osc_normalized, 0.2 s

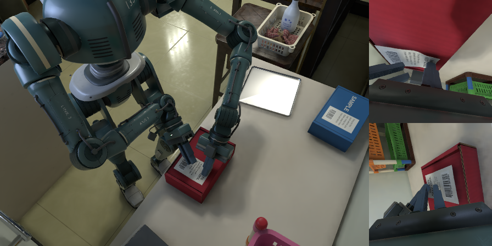R 417 5 828, 80 -15 -59, -61 -17 -78, 14. L 475 18 806, 16 -58 -80, 96 26 1, 0. Base. Camera 796 -312 1734, -46 36 -81, 66 75 -4

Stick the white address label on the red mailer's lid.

[0.040, 0.003, -0.073, -0.002, 0.018, -0.002, 0.74, 0.000, 0.000, 0.000, 0.000, 0.000, 0.000, 1.00, 0.000, 0.000, 0.000]
